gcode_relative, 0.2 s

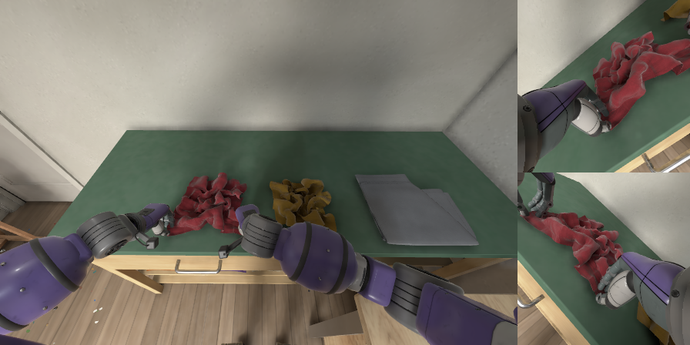R 354 40 147, 1 1 -100, 96 29 1, 8, tips 16 36 124, 21 57 125, 4 60 125, -12 60 122. L 362 281 147, 1 -1 -100, -100 8 -1, 9, tips 16 -35 124, 21 -59 125, 3 -59 125, -13 -60 121. Base. Head 0 49. Camera 96 0 713, 66 0 -75, 0 -100 0

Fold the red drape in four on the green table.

T1 G91 G1 X-0.4 Y-0.8 Z0.0 A0.0 B0.0 C0.0 S11.5
T2 G91 G1 X-0.4 Y1.1 Z0.0 A0.0 B0.0 C0.0 S10.4
T2 M100 (thumb) -1.5 0.8 0.8
T2 M100 (middle) 1.1 0.0 -0.2
